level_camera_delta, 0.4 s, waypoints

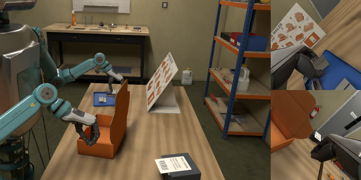R -142 495 730, 14 99 1, 99 -14 4, 0, tips 14 42 124, 22 51 126, 4 51 125. L -94 585 1410, 0 100 0, -100 0 5, 42, tips 15 -17 124, 22 -74 125, 4 -74 125. Base. Camera 657, 1 38 93, 100 -4 0

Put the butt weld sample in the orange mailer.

R500501500t501503499i499497499m500499500 L500488500500502500485t503470492i499521495m500511497 B500500500
